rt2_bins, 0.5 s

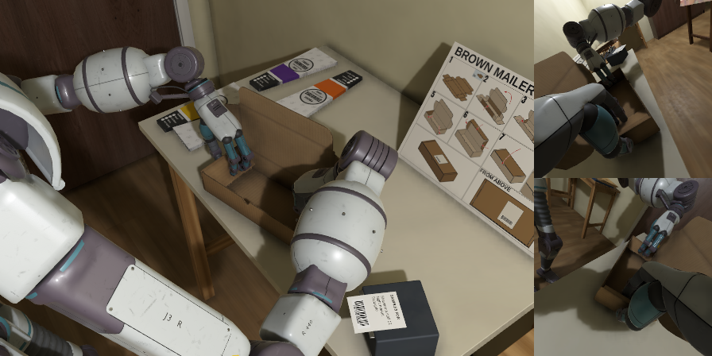R 592 -146 834, 1 -4 -100, -15 99 -4, 4, tips 22 46 152, 30 70 153, 6 71 152. L 553 131 851, 1 -7 -100, -14 99 -8, 38, tips 22 -29 154, 30 -85 155, 5 -88 155. Base. Camera 26 -799 1762, 42 61 -67, 79 -61 -7

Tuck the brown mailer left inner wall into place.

0 128 128 128 128 128 128 254 128 128 128 128 128 128 128 128 128 128 131 114 150 132 128 223 128 122 126 128 133 127 128 131 127 128 128 128
